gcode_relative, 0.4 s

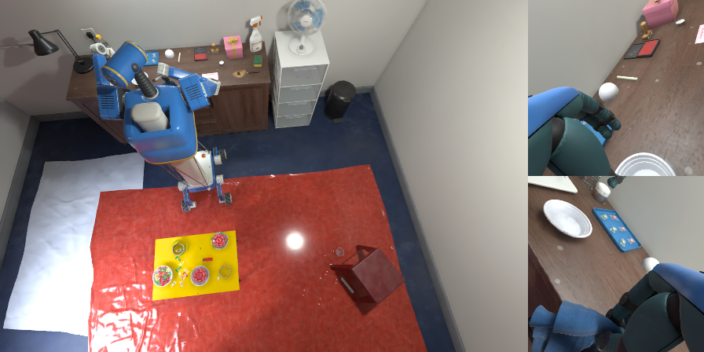R 461 36 473, -1 0 -100, 96 29 -1, 0, tips 15 31 123, 21 45 124, 4 43 123. L 604 271 527, -13 -16 -98, -77 63 0, 67, tips 15 -6 124, 21 -88 125, 4 -87 125. Base. Camera -882 -444 1821, 34 -6 -94, -17 -99 0

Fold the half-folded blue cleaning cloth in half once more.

T1 G91 G1 X-8.6 Y0.2 Z-34.2 A-1.0 B2.5 C-15.7 S0.0
T2 G91 G1 X0.0 Y0.0 Z0.0 A0.0 B0.0 C0.0 S66.5
